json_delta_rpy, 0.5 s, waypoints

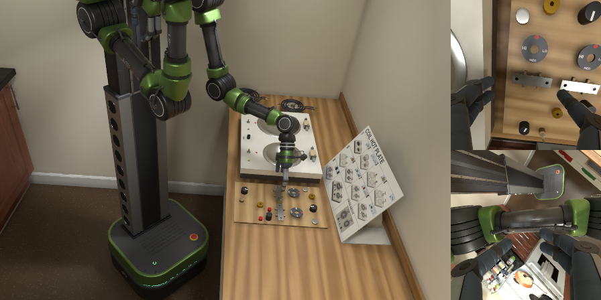R 304 -215 1597, -47 -1 -88, 88 0 -47, 40, tips 0 -29 145, 12 28 146, -12 28 146. L 578 241 947, -1 1 -100, 74 -67 -1, 94, tips 0 56 146, 12 -55 147, -12 -55 146. Base. Camera 1270 -823 2049, -55 57 -62, 68 73 6

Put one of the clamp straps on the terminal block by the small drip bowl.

{"right": {"position": {"x": -0.7, "y": 0.4, "z": 0.2}, "thumb": {"thumb_x": 0.0, "thumb_y": 0.3, "thumb_z": 0.1}, "index": {"index_x": 0.0, "index_y": 0.4, "index_z": 0.1}, "middle": {"middle_x": 0.0, "middle_y": 0.4, "middle_z": 0.1}}, "left": {"position": {"x": 5.5, "y": -13.9, "z": -63.8}, "rotation": {"roll": -0.4, "pitch": -0.4, "yaw": -2.3}, "grip": 0.75, "thumb": {"thumb_x": 0.0, "thumb_y": -0.4, "thumb_z": -0.1}, "index": {"index_x": 0.0, "index_y": -1.0, "index_z": -0.5}, "middle": {"middle_x": 0.0, "middle_y": 0.2, "middle_z": -0.1}}, "base": {"forward": 0.2, "left": -0.1, "turn_left": 0.0}}
